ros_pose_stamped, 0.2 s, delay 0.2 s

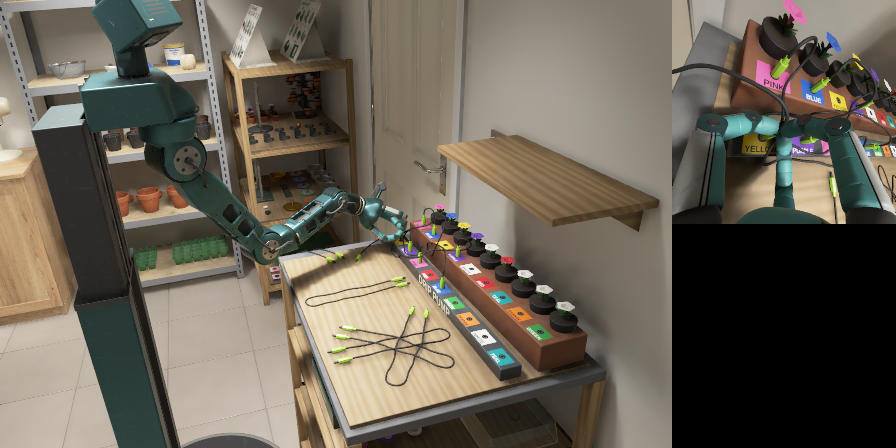R 685 176 81, 78 -35 -52, -33 -93 14, 2, tips 0 -16 137, 4 2 139, -7 4 138. Base. Camera 115 -1185 808, 23 87 -43, 96 -28 -5
pose: {position: {x: 0.6845, y: 0.1762, z: 0.0810}, orientation: {x: 0.865, y: -0.114, z: 0.468, w: 0.140}}
gripper: {position: 0.0024}
thumb: {thumb_x: 0.0000, thumb_y: -0.0158, thumb_z: 0.1369}
index: {index_x: 0.0041, index_y: 0.0024, index_z: 0.1386}
middle: {middle_x: -0.0069, middle_y: 0.0040, middle_z: 0.1382}
base: {forward: 0.0000, left: 0.0000, turn_left: 0.000}

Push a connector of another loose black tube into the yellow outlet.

pose: {position: {x: 0.6823, y: 0.1776, z: 0.0723}, orientation: {x: 0.878, y: -0.116, z: 0.445, w: 0.134}}
gripper: {position: 0.0000}
thumb: {thumb_x: 0.0000, thumb_y: -0.0088, thumb_z: 0.1319}
index: {index_x: -0.0089, index_y: -0.0046, index_z: 0.1286}
middle: {middle_x: 0.0052, middle_y: -0.0031, middle_z: 0.1292}
base: {forward: -0.0001, left: 0.0000, turn_left: 0.000}
